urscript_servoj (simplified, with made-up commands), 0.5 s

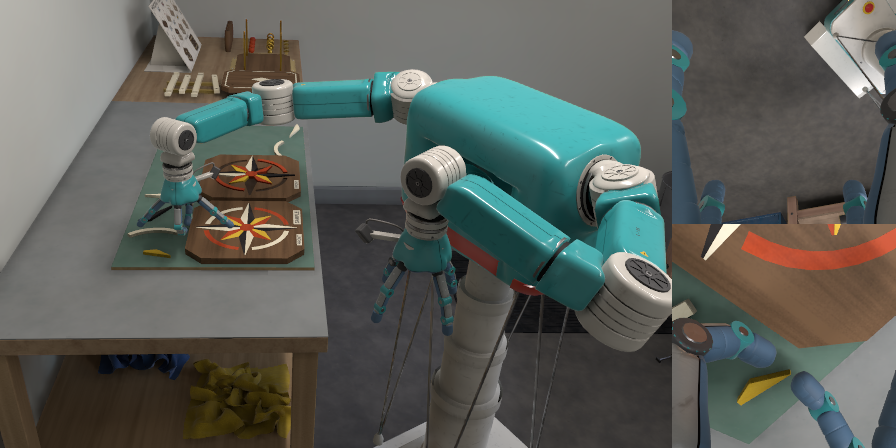R joints 66 56 -57 69 84 -92 -31, 552 -376 61, -5 3 -100, 57 82 0, 18, tips 0 -16 111, 97 0 108, 0 16 111, -96 0 108. L joints 77 57 -50 113 -83 106 -17, 406 206 198, 0 0 -100, 0 -100 0, 126, tips 0 73 123, 73 0 123, 0 -73 123, -73 0 123. Torso joints 446. Base. Camera 972 803 793, -49 -71 -50, -84 54 5
right: servoj([1.1567, 0.9782, -0.9956, 1.1997, 1.4708, -1.6117, -0.5456])
right: rq_move(218)
right: set_thumb([0.000, -0.016, 0.111])
right: set_index([0.097, 0.000, 0.108])
right: set_middle([0.000, 0.016, 0.111])
right: set_ring([-0.096, 0.000, 0.108])
left: servoj([1.3442, 0.9868, -0.8722, 1.9807, -1.4401, 1.8528, -0.2881])
left: rq_move(0)
left: set_thumb([0.000, 0.073, 0.123])
left: set_index([0.073, 0.000, 0.123])
left: set_middle([0.000, -0.073, 0.123])
left: set_ring([-0.073, 0.000, 0.123])
set_torso([0.446])
set_base([0.000, 0.000, 0.0000])

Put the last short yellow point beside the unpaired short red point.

right: servoj([1.2676, 0.7537, -1.0189, 0.6569, 1.4178, -1.5714, -0.7150])
left: servoj([1.3449, 0.9879, -0.8712, 1.9829, -1.4375, 1.8536, -0.2857])
set_base([0.000, 0.000, 0.0003])
